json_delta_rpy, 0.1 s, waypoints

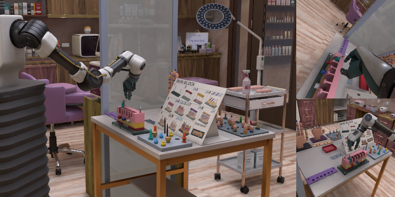R 579 -329 173, 1 0 -100, 65 76 1, 12, tips 15 28 124, 15 67 125, 6 43 74, -10 41 65, -22 40 59. Base. Camera -1363 -1357 588, 89 41 -19, 42 -91 0

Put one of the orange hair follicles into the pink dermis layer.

{"arm": {"position": {"x": -18.0, "y": -63.1, "z": -11.6}, "rotation": {"roll": 0.1, "pitch": 0.1, "yaw": -14.0}, "grip": 0.12, "thumb": {"thumb_x": 0.2, "thumb_y": -0.2, "thumb_z": 0.3}, "index": {"index_x": -0.2, "index_y": -0.1, "index_z": -0.1}, "middle": {"middle_x": 0.5, "middle_y": 0.5, "middle_z": -1.6}, "ring": {"ring_x": 0.0, "ring_y": 0.0, "ring_z": 0.3}, "little": {"little_x": 0.8, "little_y": -1.0, "little_z": 1.3}}, "base": {"forward": 0.0, "left": 0.1, "turn_left": 0.0}}
